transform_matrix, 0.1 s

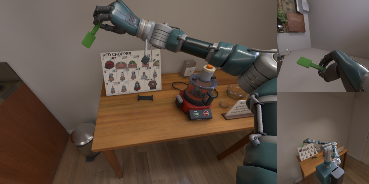R 597 53 482, 56 81 -14, -48 46 75, 9, tips 16 34 124, 24 57 125, 6 58 125, -10 43 56, -22 41 51. Base. Camera 137 -16 555, 74 -11 -67, -15 -99 0
matrix: -0.671 -0.481 0.564 0.597 0.355 0.459 0.814 0.053 -0.650 0.747 -0.137 0.482; gripper: 0.009; thumb: 0.016 0.034 0.124; index: 0.024 0.057 0.125; middle: 0.006 0.058 0.125; ring: -0.010 0.043 0.056; little: -0.022 0.041 0.051
base: 0.000 0.000 0.000

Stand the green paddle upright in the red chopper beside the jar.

matrix: -0.552 -0.721 0.419 0.537 0.155 0.406 0.901 0.074 -0.819 0.562 -0.112 0.490; gripper: 0.000; thumb: 0.017 0.053 0.117; index: 0.022 0.049 0.122; middle: 0.005 0.048 0.121; ring: -0.011 0.044 0.055; little: -0.021 0.041 0.051
